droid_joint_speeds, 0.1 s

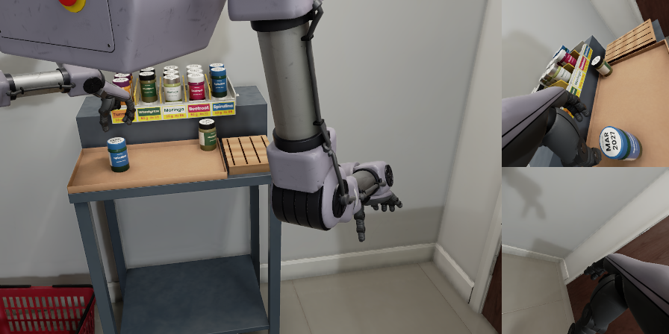R joints 3 6 72 164 28 -166, 513 -245 741, 18 -21 -96, 98 -6 20, 96, tips 15 -12 123, 26 105 124, 5 106 125, -16 106 122, -40 102 103. L joints -26 41 117 15 -51 15, 379 446 915, 3 22 -97, -99 12 -1, 56, tips 15 -11 125, 24 -82 126, 5 -83 126, -11 -40 66, -27 -38 59. Torso joints 560. Base. Camera -425 -476 1365, 76 46 -45, 51 -86 -2

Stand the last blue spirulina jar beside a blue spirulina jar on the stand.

[-0.01, 0.00, 0.01, 0.00, 0.00, 0.00, 0.00, 0.000, 0.000, 0.000, 0.000, 0.000, 0.000, 0.000, 0.000, 0.000, 0.000, 0.000, 0.000, 0.000, 0.000, 0.000, -0.13, -0.17, -0.03, -0.25, 0.10, 0.06, 0.42, 0.000, 0.000, 0.000, 0.000, 0.000, 0.000, 0.000, 0.000, 0.000, 0.000, 0.000, 0.000, 0.000, 0.000, 0.000, 0.000, 0.000, 0.000, 0.00]
